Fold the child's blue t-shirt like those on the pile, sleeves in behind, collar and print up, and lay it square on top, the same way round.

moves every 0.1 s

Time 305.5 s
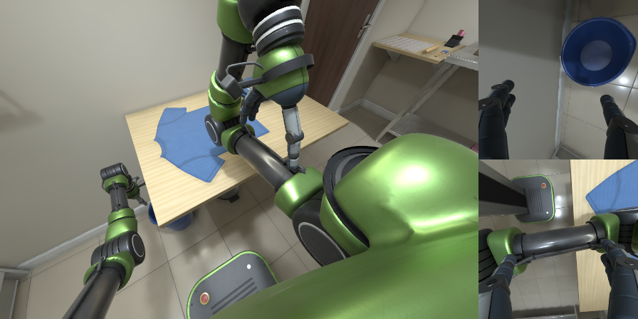C552 R512555306500600500449500586126t500425646i512574647m488574647e488580344 L363697351476588541544548424126t500575645i512426647m488426647e413634266

R501500499 L500499499
R501499499 L500498499
R501496499e500499500 L500495500e499495502
R500492499e500495500 L501492500e499491502
R500488499e500490500 L501487500e499486502
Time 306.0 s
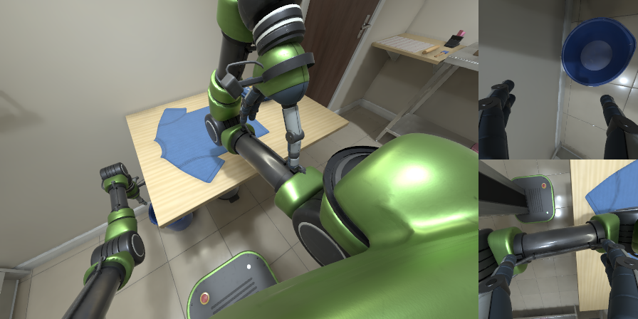C552 R512554306500600500449500586126t500425646i512574647m488574647e488580344 L363697351476588541544548424126t500575645i512426647m488426647e413634266

R500484499e500487500 L501484499e499482501
R501481499e501483500 L500480499e499479501
R501477499e500479500 L500476499e499476501
R501473499e500475500 L500472499e499474501
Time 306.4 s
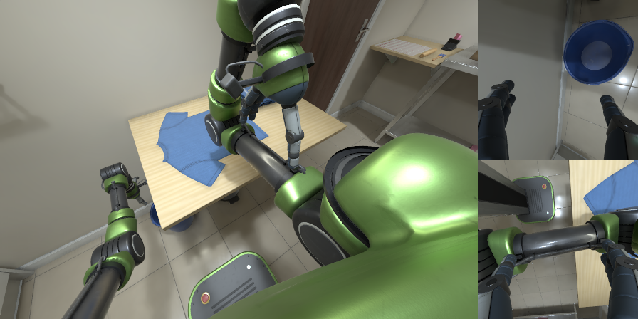C552 R512554306500600500449500586126t500425646i512574647m488574647e488580344 L363697351476588541544548424126t500575645i512426647m488426647e413635266

R501468499e500470501 L501468499e499473501
R501469499e500471500 L501468499e499472501
R501470499e500472500 L501470499e499471501
R501471499e500474500 L501471499e499471502
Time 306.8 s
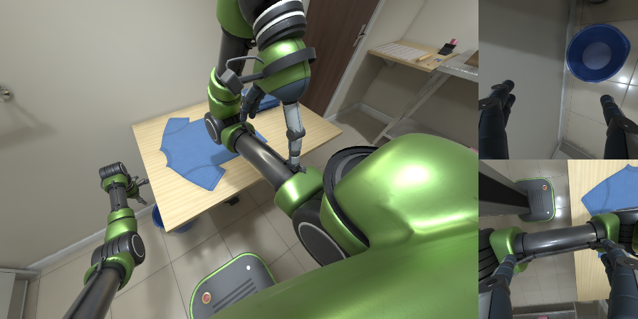C552 R512553306500600500449500586126t500425646i512574647m488574647e488579344 L363695351476588541544548424126t500575645i512426647m488426647e413635266

R500472499e500474500 L500472499e499471502
R500473499e500475500 L500472499e499471502
R500473499e500475500 L500472500e499471502
R501474499e500476500 L501473500e499472502
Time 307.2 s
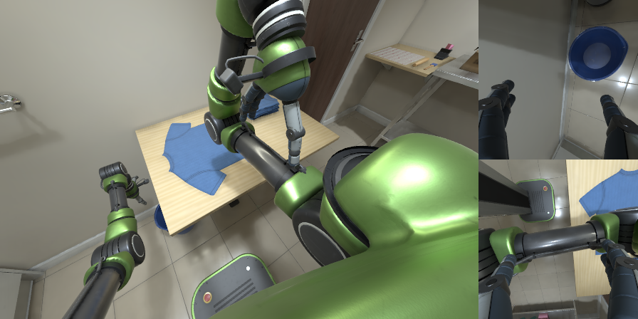C552 R512553306500600500449500586126t500425646i512574647m488574647e488579344 L363695351476588541544548424126t500575645i512426647m488426647e413635266

R501474499e501477500 L501474499e499473502
R501473499e500475500 L501473499e499473501
R501473498e500475500 L500473499e499472501
R501474498e500476500 L500473499e499472502
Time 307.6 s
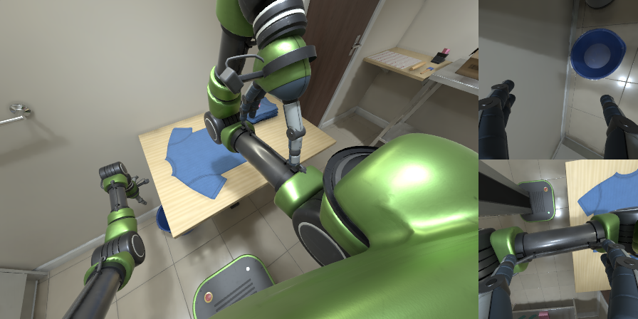C552 R512552306500600500449500586126t500425646i512574647m488574647e488579344 L363695350476588541544548424126t500575645i512426647m488426647e413635266

R501474498e500477500 L500473499e499472502
R501474499e501477500 L501473499e499472502
R501474499e501477500 L501473499e499471502
R501472499e501475500 L501472499e499471502
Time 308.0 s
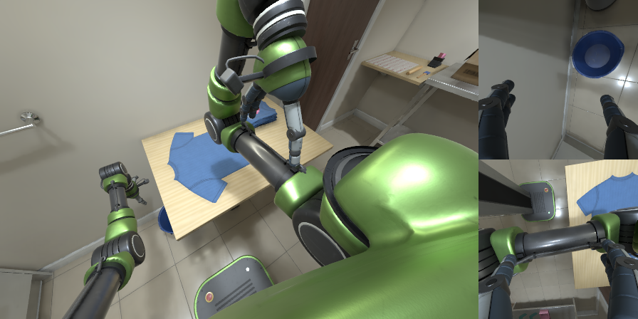C552 R512553306500600500449500586126t500425646i512574647m488574647e488579344 L363695350476588541544548424126t500575645i512426647m488426647e413635266

R501472499e500475500 L501472499e499471502
R501473499e500475500 L501472499e499471502
R500474499e500476500 L500473499e499471502
R500474499e500476500 L500473500e499471502
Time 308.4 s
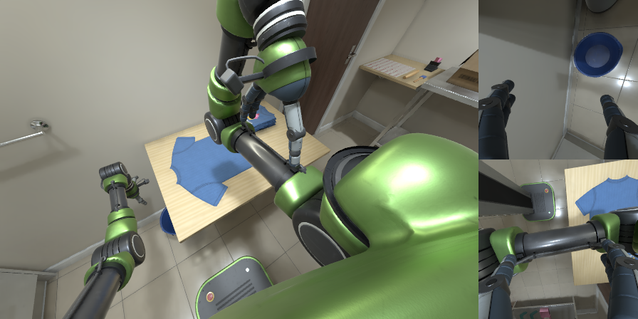C552 R512553306500600500449500586126t500425646i512574647m488574647e488579344 L363695350476588541544548424126t500575645i512426647m488426647e413635266

R500474499e500476500 L500473499e499472502
R501474499e500476500 L501473499e499472502
R501474499e501476500 L501473499e499472502
R501472499e501475500 L501472499e499472502
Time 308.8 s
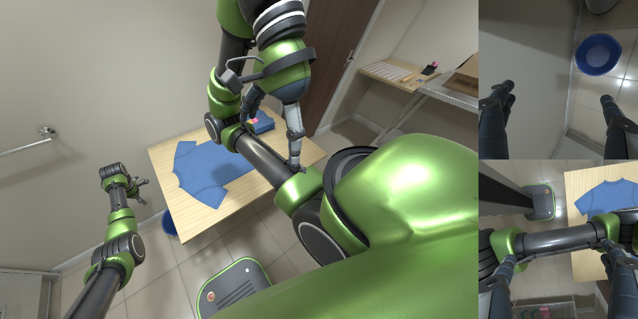C552 R512553306500600500449500586126t500425646i512574647m488574647e488579344 L363695350476588541544548424126t500575645i512426647m488426647e413635266

R501473499e500475500 L501472499e499472502
R501474498e500476500 L500473499e499471502
R501474498e500476500 L500473499e499471502
R501473498e500475500 L500472499e499471502
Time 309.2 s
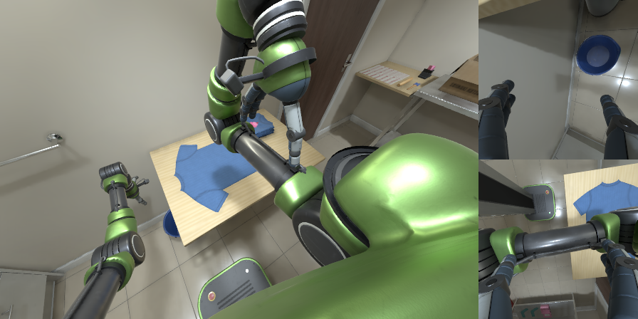C552 R512553306500600500449500586126t500425646i512574647m488574647e488579344 L363695350476588541544548424126t500575645i512426647m488426647e413635266

R501472499e500474500 L501472499e499471502
R501472499e501475500 L501472499e499471502
R501473499e501476500 L501473499e499471502
R501473499e500476500 L501472499e499471502
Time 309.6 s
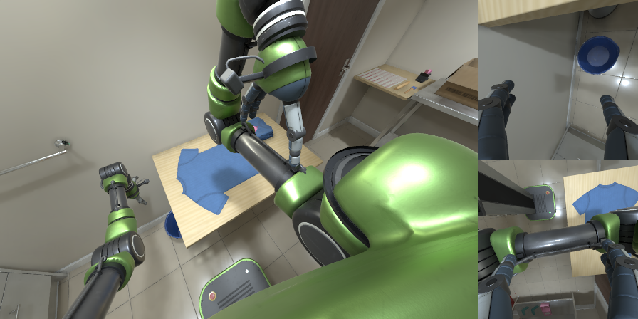C552 R512553306500600500449500586126t500425646i512574647m488574647e488579344 L363695350476588541544548424126t500575645i512426647m488426647e413635266

R501473499e500476500 L501472499e499471502
R501473499e500476500 L501473499e499471502
R501473499e500476500 L501473499e499471502
R501473498e500476500 L500473499e499471502
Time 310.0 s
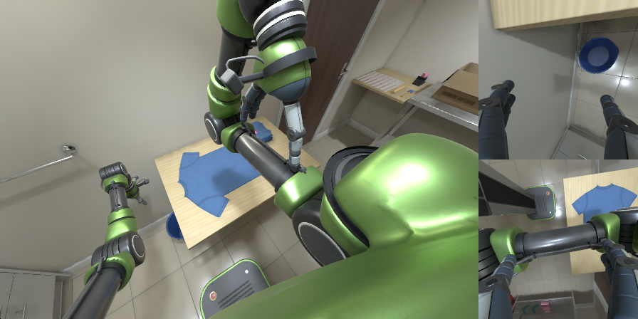C552 R512553306500600500449500586126t500425646i512574647m488574647e488579344 L363695350476588541544548424126t500575645i512426647m488426647e413636266

R501473498e500476500 L500472499e499471502
R501474498e500477500 L500473499e499471502
R500477499e501480499 L501476499e499471502
R500481499e501484499 L501480499e499472503
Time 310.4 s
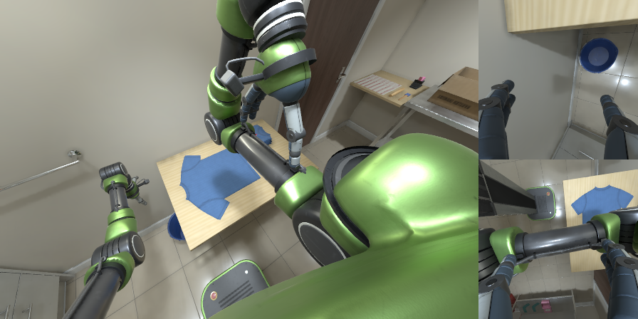C552 R512553306500600500449500586126t500425646i512574647m488574647e488579344 L363696350476588541544548424126t500575645i512426647m488426647e413635266

R501485499e501488499 L501485499e499478503
R501490499 L501489499e499484502
R501494499
hold
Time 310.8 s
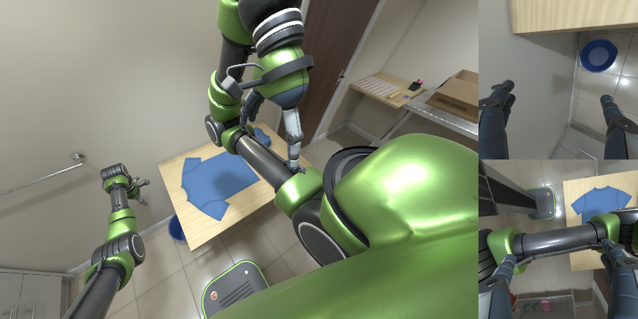C552 R512555306500600500449500586126t500425646i512574647m488574647e488580344 L363697350476588541544548424126t500575645i512426647m488426647e413634266

hold
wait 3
R502499499499500499500
R502500499498499497500
R502501500497499495500
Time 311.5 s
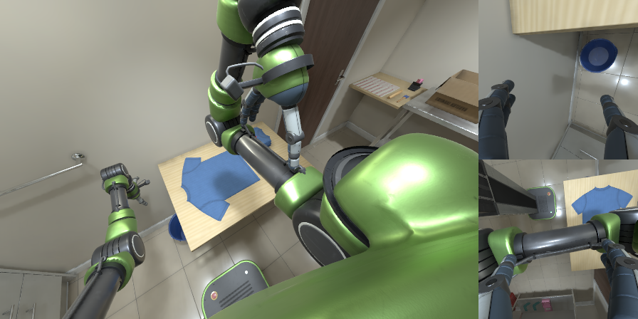C552 R512555306501600499449502586126t500425646i512574647m488574647e488580344 L363697350476588541544548424126t500575645i512426647m488426647e413634266

R502501500495499494500
R503502500494499493500
R504502501493498491500
R504503502492497489500
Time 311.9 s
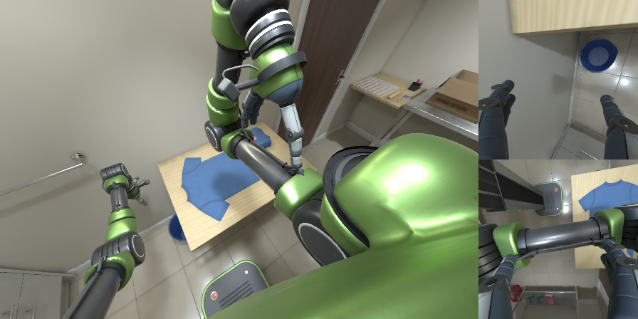C552 R513555307509599493448511585126t500425646i512574647m488574647e488585342 L363697350476588541544548424126t500575645i512426647m488426647e413634266

R504503503491497487500
R504503503490497486500
R504502505489496484500
R504502506489495482500
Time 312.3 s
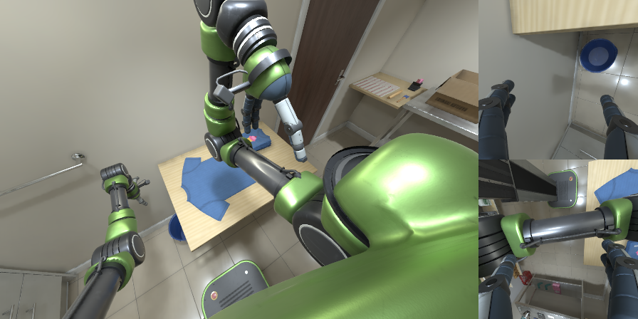C552 R515556308525595482449528581126t500425646i512574647m488574647e487593339 L363697350476588541544548424126t500575645i512426647m488426647e413634266

R504503508488494481500
R502504510487493479500
R501504513487492478500
R500504516486491476500
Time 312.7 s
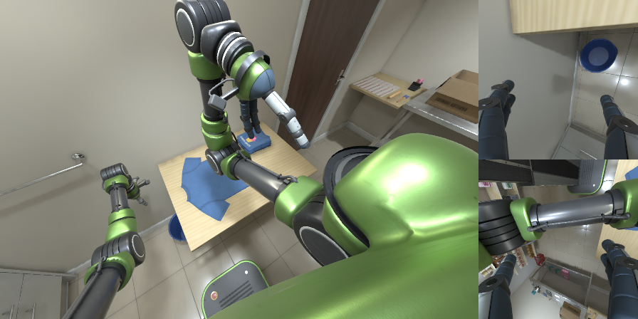C552 R516557311548583472452551571126t500425646i512574647m488574647e486605332 L363697350476588541544548424126t500575645i512426647m488426647e413634266

R499505518486490475500
R496507521485488473500
R494509524485486472500
R491511527485485472500
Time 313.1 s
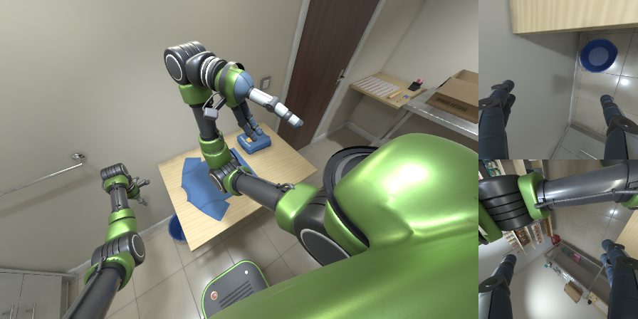C552 R515559318574559467463575555126t500425646i512574647m488574647e488619323 L363697350476588541544548424126t500575645i512426647m488426647e413634266

R487515530484483471500
R484519533484481471500
R480525535483479470500
R477532537483477470500
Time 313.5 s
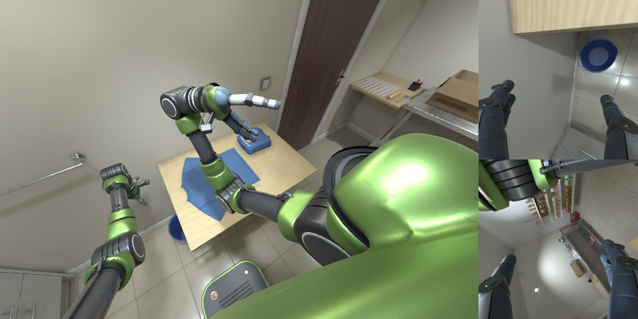C552 R511564329594525477483593533126t500425646i512574647m488574647e494634311 L363697350476588541544548424126t500575645i512426647m488426647e413634266

R473540537482476470500
R471549537481474470500
R469559536479473471500
R468570534478471472500
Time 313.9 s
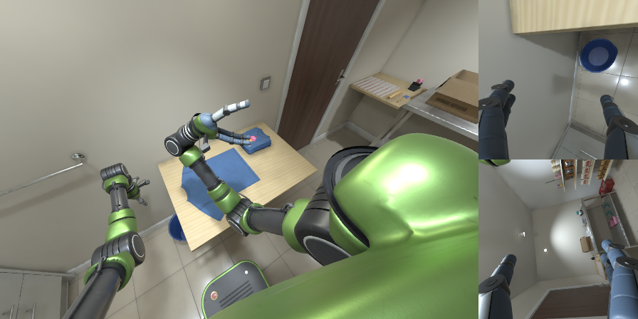C552 R501578342599488503511599511126t500425646i512574647m488574647e505647296 L363697350476588541544548424126t500575645i512426647m488426647e413634266

R468581531477471473500
R470592525475470473500
R474602519474471474500
R480607511472472473500
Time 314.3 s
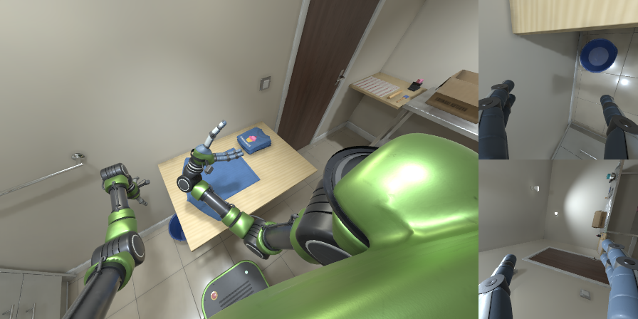C552 R490606353584465542541591494126t500425646i512574647m488574647e521656280 L363697350476588541544548424126t500575645i512426647m488426647e413634266

R485606504471474469500
R488594497472478461500
R486568492478484452500
R481536489487491446500
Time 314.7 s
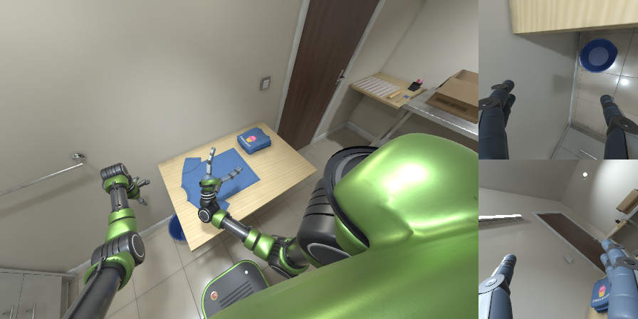C551 R484637354551454572577561484126t500425646i512574647m488574647e541659266 L363697351476588541544548424126t500575645i512426647m488426647e413634266

R474507488497497443500
R468489487505502441500
R465482487511505440500
R466483487514507439500
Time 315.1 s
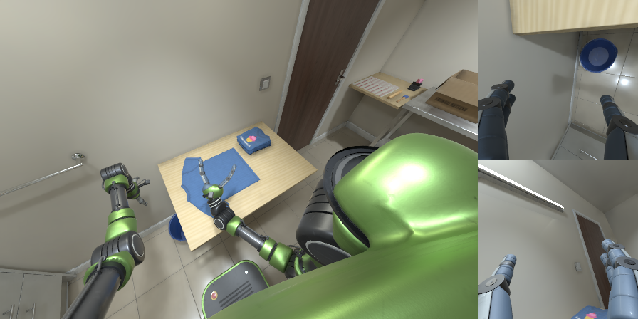C551 R473637351512432572599501484126t500425646i512574647m488574647e553658258 L363697351476588541544548424126t500575645i512426647m488426647e412634266

R468489489516509438500
R473498491517510437500
R480509494517511436500
R489519498516512436500
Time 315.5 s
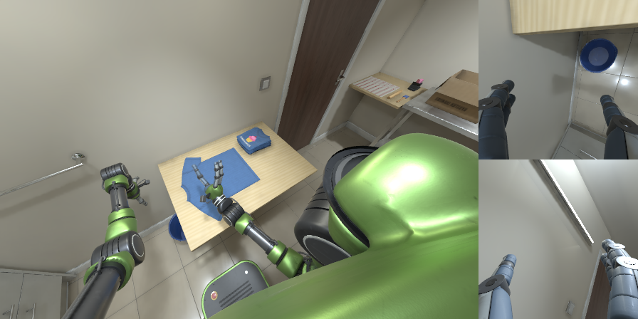C551 R462636347467427560574441468126t500425646i512574647m488574647e558656251 L363697351476588541544548424126t500575645i512426647m488426647e412634266

R499528503514513436500
R511534507512514436500
R524539511510515436500
R537541512508515436500
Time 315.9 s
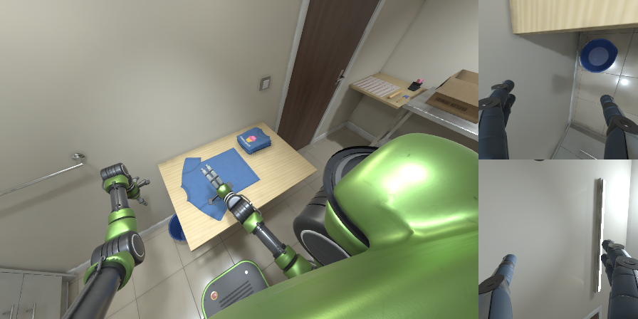C551 R463647349431457558511415449126t500425646i512574647m488574647e561654244 L363697351476588541544548424126t500575645i512426647m488426647e412634266

R547541511506513436500
R551540508503510436500
R548538502501504439500
R539534495499498445500
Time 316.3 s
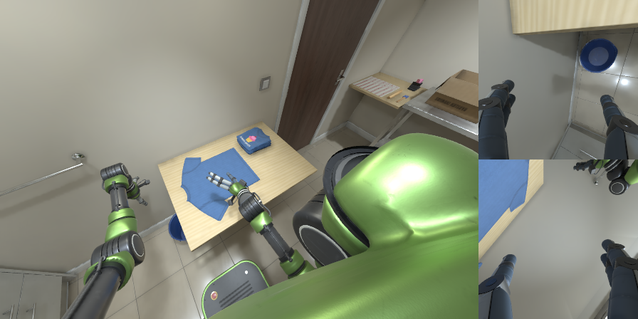C551 R478662353425508566447435446126t500425646i512574647m488574647e562652238 L363697351476588541544548424126t500575645i512426647m488426647e412634267

R527530489497492452500
R517527486496487458500
R509524484496483463500
R505522482495480466500
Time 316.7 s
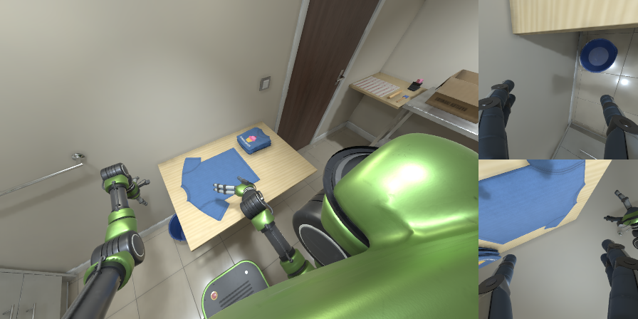C551 R485672349432547556427466440126t500425646i512574647m488574647e562652238 L363697351476588541544548424126t500575645i512426647m488426647e412634267

R503519481495478469500
R502517481496476472500
R502515481496476473500
R503513481496476475500
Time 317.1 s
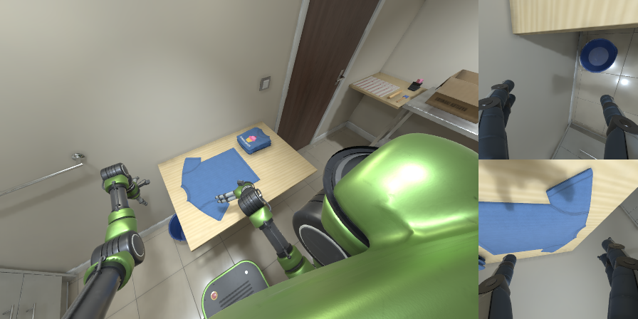C551 R486679342440572536437486423126t500425646i512574647m488574647e560653241 L363697351476588541544548424126t500575645i512426647m488426647e412634267

R504511482497476476500
R506509483497476477500
R507508485497477478500
R508506486497478480500
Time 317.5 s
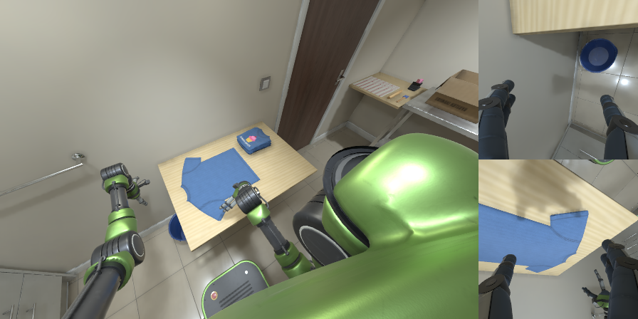C551 R488683336455587519458498409126t500425646i512574647m488574647e559654244 L363697351476588541544548424126t500575645i512426647m488426647e412634266

R508505488498478481500
R509503489498479483500
R509502490499480484500
R509501492499481485500
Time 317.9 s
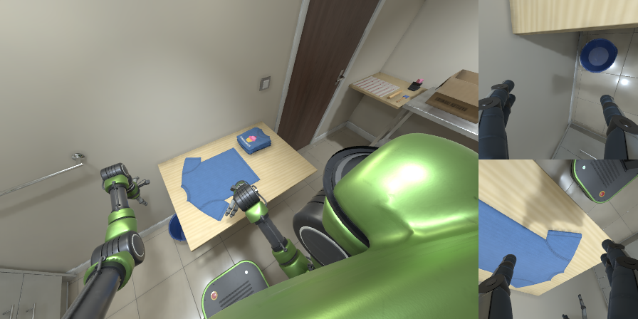C551 R491685332470595508481502402126t500425646i512574647m488574647e557655246 L363697351476588541544548424126t500575645i512426647m488426647e412634266

R508500493499482486500
R508500494499483487500
R508499495499484488500
R507499495499486489500
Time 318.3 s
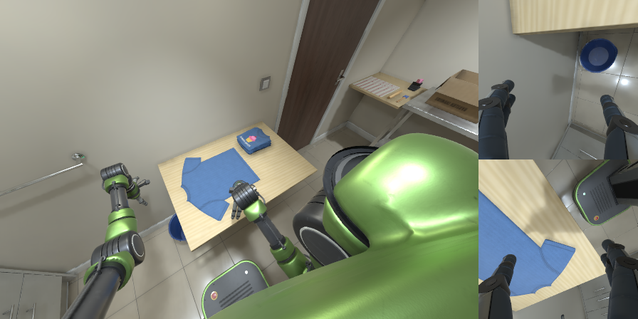C551 R494685330485599502502502400126t500425646i512574647m488574647e556656248 L363697351476588541544548424126t500575645i512426647m488426647e412634266

R506498496500487491500
R506498497500489492500
R505498498500490493500
R504498499500492494500
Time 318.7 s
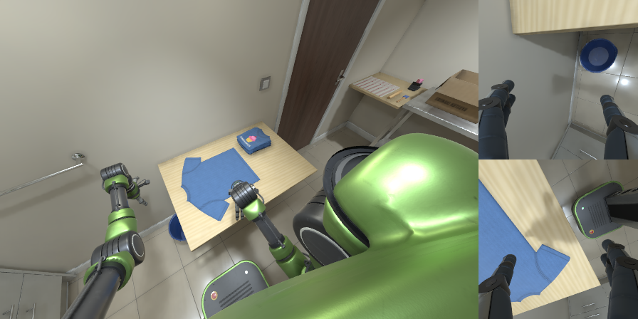C551 R496685330495600500516501401126t500425646i512574647m488574647e555656249 L363697351476588541544548424126t500575645i512426647m488426647e412634266

R503498499500493495500
R503499498500494496500
hold
hold
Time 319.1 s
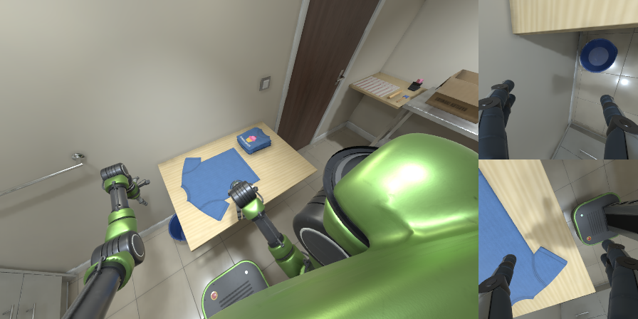C551 R497684329500600500523500403126t500425646i512574647m488574647e555656250 L363697351476588541544548424126t500575645i512426647m488426647e413634266

R501499499
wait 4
R501499499
R501499498
hold
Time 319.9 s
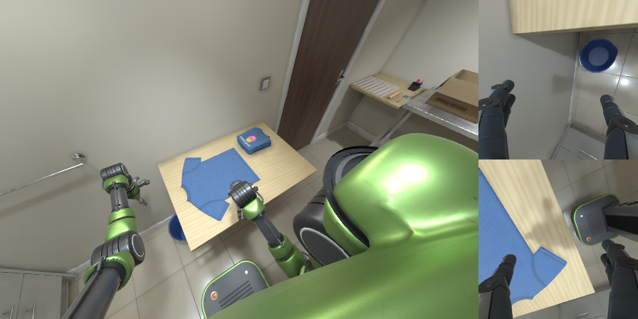C551 R498684329500600500523500403126t500425646i512574647m488574647e555656250 L363697351476588541544548424126t500575645i512426647m488426647e412634266

hold
hold
R500500499500499500500t500501500i500499500m500499500 L505499499501503501500t500498500i500502500m500502500
Rt500504502i500497501m500497501 L510499500502506501500t500496501i500504501m500504501
